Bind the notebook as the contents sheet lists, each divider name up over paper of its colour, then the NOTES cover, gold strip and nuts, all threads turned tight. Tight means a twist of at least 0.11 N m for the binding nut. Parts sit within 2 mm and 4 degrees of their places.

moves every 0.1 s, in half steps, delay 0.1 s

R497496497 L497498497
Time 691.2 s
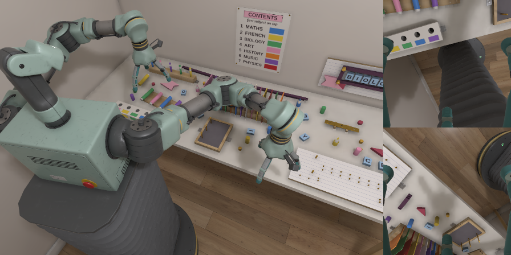C551 R553697360500600500402500521142t500418647i571541647m429541647e516659414 L441671455500600500598500479142t500582647i571459647m429459647e371618457

R499502499 L497502497
R499516499e496524501 L497516497e503520500
R497536500e496544501 L496536498e503538500
R496556498e496562501 L496558498e503558500
R496566498e496572501 L497568500e503568500
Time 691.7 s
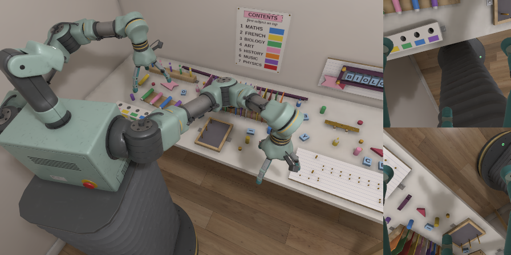C551 R553701360500600500402500521142t500418647i571541647m429541647e516664414 L441674455500600500598500479142t500582647i571459647m429459647e371623457

R497564497e496572501 L499566499e503570500
R497558497e497566500 L497560497e503564500
R497552497e499560501 L497552497e503558500
R497542497e500548503 L497540497e503550497
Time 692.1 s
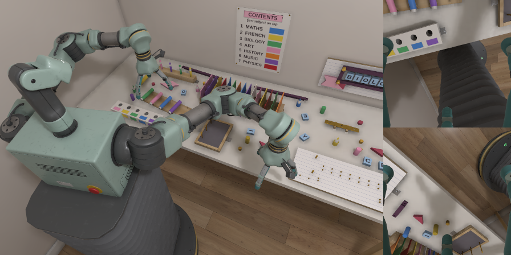C551 R553711360500600500402500521142t500418647i571541647m429541647e516674414 L442685455500600500598500479142t500582647i571459647m429459647e371633458

L496524498
hold
hold
L497500497
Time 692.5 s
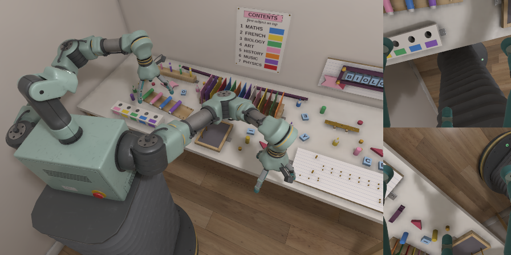C551 R553715360500600500402500521142t500418647i571541647m429541647e516677414 L441689455500600500598500479142t500582647i571459647m429459647e371636457

hold
hold
hold
B501499498
B507494488
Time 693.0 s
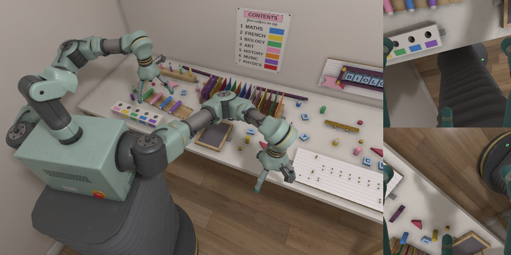C551 R553715360500600500402500521142t500418647i571541647m429541647e516677414 L441689455500600500598500479142t500582647i571459647m429459647e372637457

B517486471
B528477453
B535471441
B537469437
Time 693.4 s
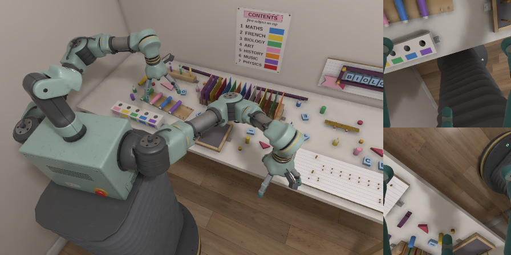C551 R560715351500600500405500530142t500418647i571541647m429541647e533678408 L458689457500600500595500470142t500582647i571459647m429459647e395637468

B535470440
B529476451
B518485468
hold
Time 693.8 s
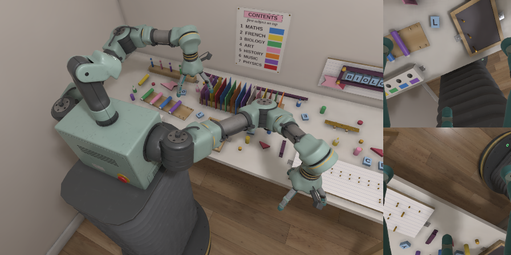C551 R576716337499600500411499545142t500418647i571541647m429541647e553677397 L492690457499600500589501455142t500582647i571459647m429459647e424636477

hold
hold
hold
hold
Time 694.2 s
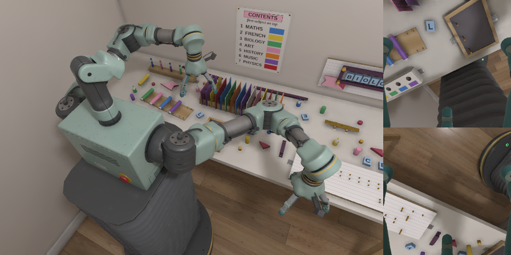C551 R573714335500600500411500546142t500418647i571541647m429541647e553677397 L490688456500600500589500454142t500582647i571459647m429459647e424637477

hold
hold
hold
hold
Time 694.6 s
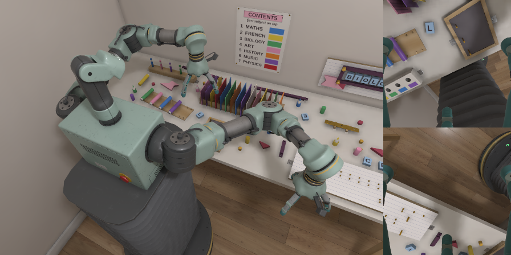C551 R575716335499600500411499546142t500418647i571541647m429541647e553678397 L492689457499600500589501454142t500582647i571459647m429459647e425637477

hold
hold
hold
hold
